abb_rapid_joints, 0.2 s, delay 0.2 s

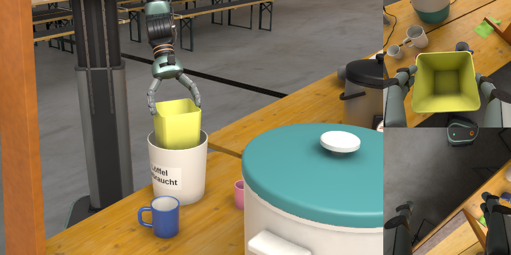R joints 57 0 59 0 -115 -90, 657 -237 430, 0 0 -100, 0 100 0, 126, tips 0 -75 146, 12 74 147, -12 74 147. L joints 17 5 90 -4 -71 101, 640 306 282, 57 16 -81, 20 -98 -5, 110, tips 0 61 147, 12 -64 146, -12 -68 145. Torso joints 929. Camera 1894 291 771, -91 5 -40, 6 100 -1
T_ROB_R: MoveAbsJ [56.8,0.0,58.6,0.0,-115.4,-90.0], vmax, fine, tool0;
T_ROB_R: g_MoveTo 126.1;
T_ROB_R: Set_thumb [0.0,-74.9,145.6];
T_ROB_R: Set_index [11.5,73.6,146.7];
T_ROB_R: Set_middle [-11.5,73.6,146.7];
T_ROB_L: MoveAbsJ [16.9,5.2,89.7,-4.4,-71.4,100.6], vmax, fine, tool0;
T_ROB_L: g_MoveTo 109.7;
T_ROB_L: Set_thumb [0.0,60.8,146.6];
T_ROB_L: Set_index [11.5,-64.2,146.5];
T_ROB_L: Set_middle [-11.5,-67.9,145.0];
Set_torso [929.2];

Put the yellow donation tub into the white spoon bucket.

T_ROB_L: MoveAbsJ [15.5,4.4,79.2,-5.7,-59.4,102.0], vmax, fine, tool0;
T_ROB_L: g_MoveTo 94.9;
T_ROB_L: Set_thumb [0.0,49.5,147.8];
T_ROB_L: Set_index [11.5,-64.0,146.5];
T_ROB_L: Set_middle [-11.5,-53.8,147.5];
